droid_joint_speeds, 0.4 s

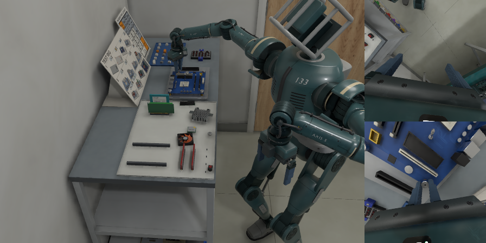R joints 81 101 -100 54 -78 76 -151, 184 -771 907, 0 -1 -100, 98 21 -1, 18. L joints 106 58 -83 108 105 -106 53, 413 263 1114, 0 0 -100, 0 100 0, 110. Torso joints 405. Base. Camera 1015 811 1916, -37 -70 -62, -87 50 -4

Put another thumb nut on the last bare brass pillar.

[-0.01, 0.00, -0.02, 0.00, 0.02, -0.02, 0.00, 1.00, 0.00, 0.00, 0.00, 0.00, 0.00, 0.00, 0.00, 0.00, 0.000, 0.000, 0.000, 0.000]
